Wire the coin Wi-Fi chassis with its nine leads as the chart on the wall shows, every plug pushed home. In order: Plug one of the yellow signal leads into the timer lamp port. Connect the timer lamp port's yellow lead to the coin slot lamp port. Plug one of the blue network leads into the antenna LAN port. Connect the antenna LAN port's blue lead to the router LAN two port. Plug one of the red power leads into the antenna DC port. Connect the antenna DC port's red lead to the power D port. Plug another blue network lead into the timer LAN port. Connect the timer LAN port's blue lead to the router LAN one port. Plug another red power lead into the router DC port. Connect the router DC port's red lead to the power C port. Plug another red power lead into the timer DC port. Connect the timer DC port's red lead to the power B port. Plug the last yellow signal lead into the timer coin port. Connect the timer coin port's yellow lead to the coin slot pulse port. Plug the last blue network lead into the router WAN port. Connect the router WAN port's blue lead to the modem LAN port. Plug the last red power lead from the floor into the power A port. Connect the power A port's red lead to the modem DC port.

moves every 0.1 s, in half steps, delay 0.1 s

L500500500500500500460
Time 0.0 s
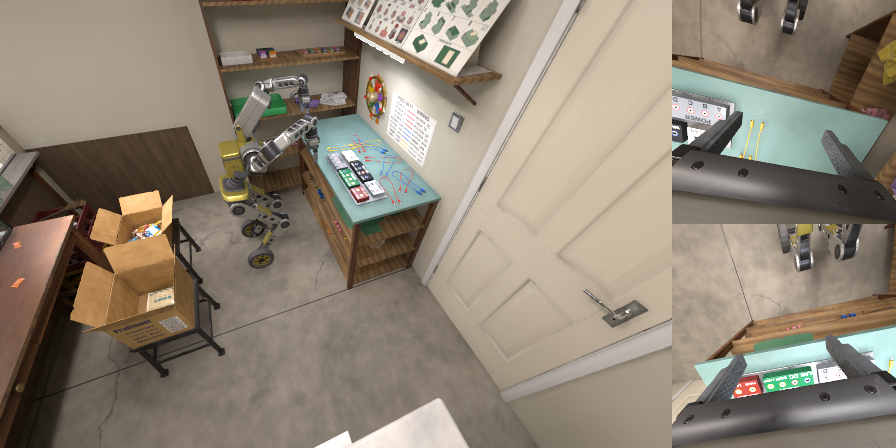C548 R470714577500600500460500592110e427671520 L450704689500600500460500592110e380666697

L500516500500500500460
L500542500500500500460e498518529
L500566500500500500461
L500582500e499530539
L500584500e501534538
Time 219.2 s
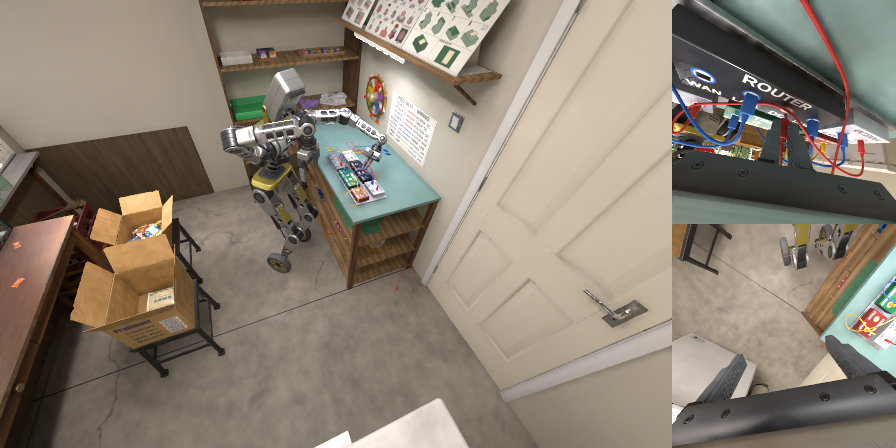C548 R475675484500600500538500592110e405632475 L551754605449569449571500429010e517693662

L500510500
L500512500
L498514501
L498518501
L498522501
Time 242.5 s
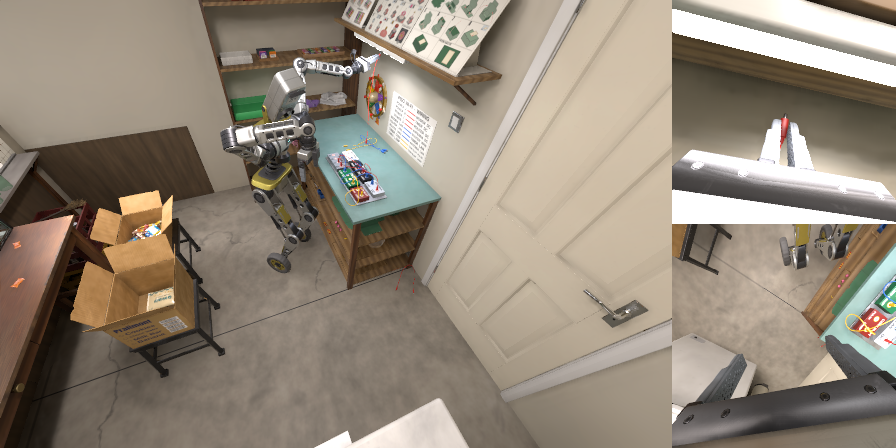C548 R475675484500600500538500592110e405632475 L567618711587467537539500408010e448628681

hold
hold
hold
hold
hold
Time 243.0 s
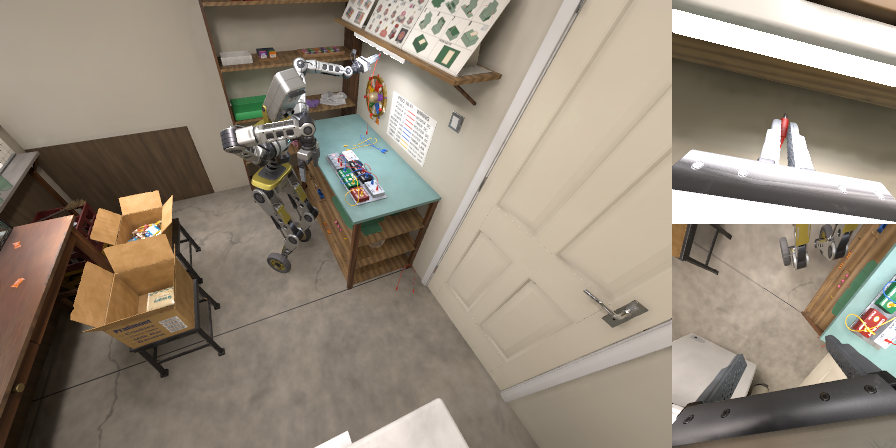C548 R475675484500600500538500592110e405632475 L567618711587467537539500408010e448628681

hold
hold
hold
hold
hold
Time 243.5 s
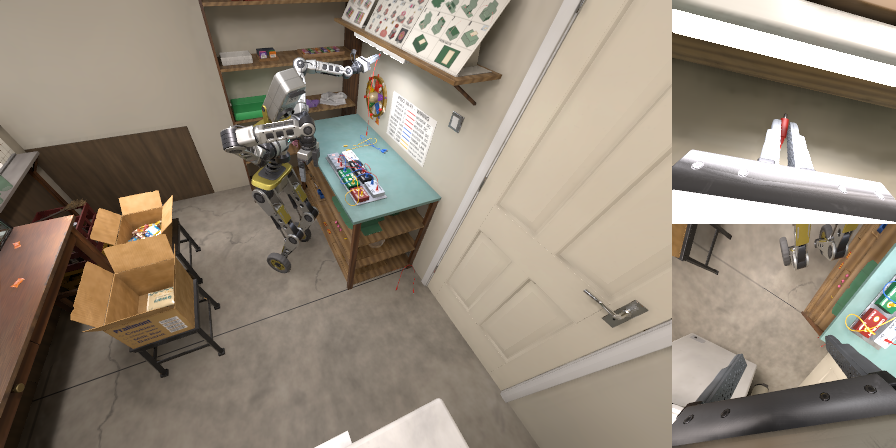C548 R475675484500600500538500592110e405632475 L567618711587467537539500408010e448628681

hold
hold
hold
hold
hold
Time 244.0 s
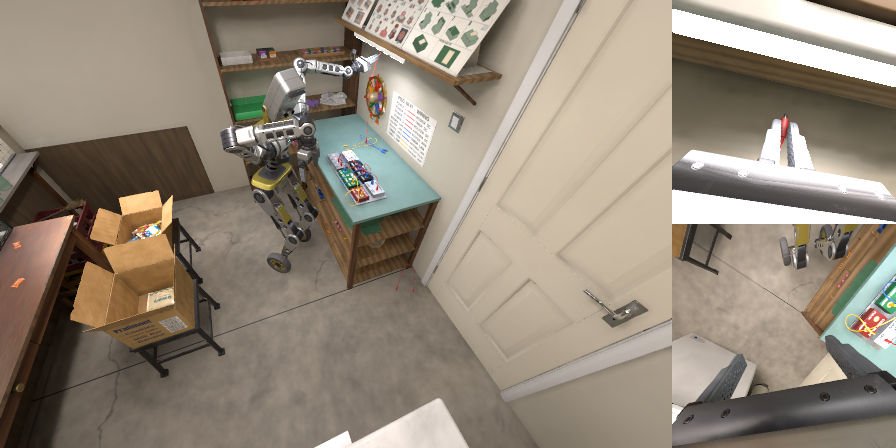C548 R475675484500600500538500592110e405632475 L567618711587467537539500408010e448628681

hold
hold
hold
hold
hold
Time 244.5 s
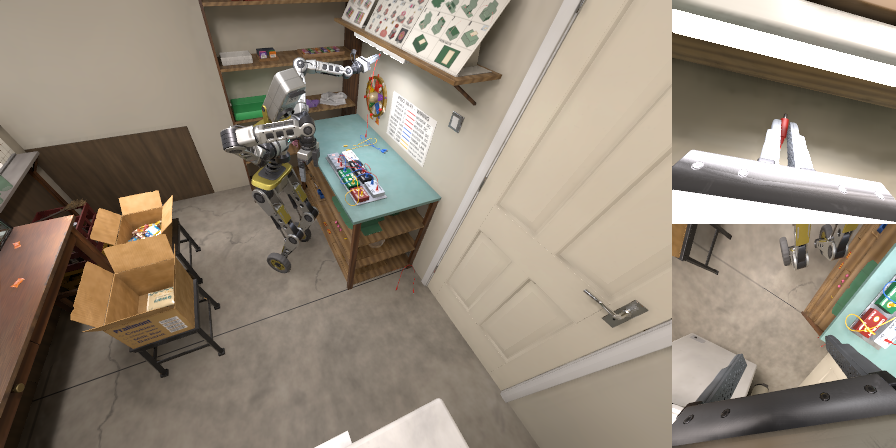C548 R475675484500600500538500592110e405632475 L567618711587467537539500408010e448628681

hold
hold
hold
hold
hold
